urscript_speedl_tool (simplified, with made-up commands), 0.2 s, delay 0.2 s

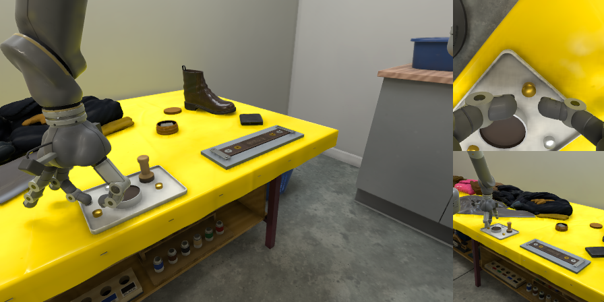R -274 306 390, 1 100 0, -98 1 19, 21, tips 0 -24 158, 30 123 158, 0 20 160, -30 123 158. Base. Camera 338, -1 44 90, 100 2 0

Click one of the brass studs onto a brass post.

speedl(in_tool([0.000, 0.000, 0.000, 0.00, -0.02, -0.02]), a=5)
rq_move(219)
set_thumb([0.000, 0.000, 0.000])
set_index([0.000, 0.000, 0.000])
set_middle([0.000, 0.000, 0.000])
set_ring([0.000, 0.000, 0.000])
set_base([0.000, 0.000, 0.00])
